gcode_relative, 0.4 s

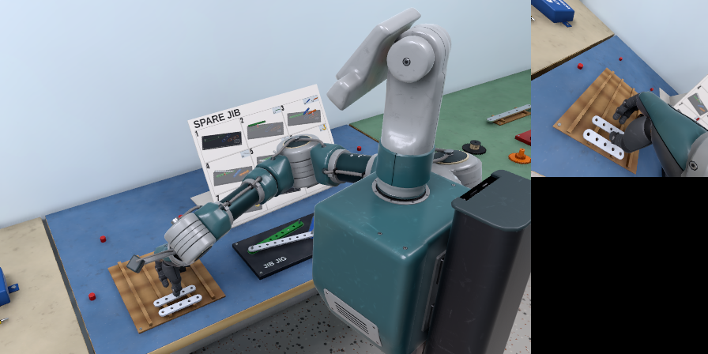R 461 180 849, 1 -1 -100, 99 -15 1, 22, tips 15 29 125, 24 66 126, 6 65 125, -10 40 66, -21 39 59. Base. Camera -286 535 1615, 65 -54 -53, -65 -76 -2

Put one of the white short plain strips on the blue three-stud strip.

G91 G1 X-0.7 Y-3.6 Z-23.2 A0.0 B0.0 C0.2 S21.3
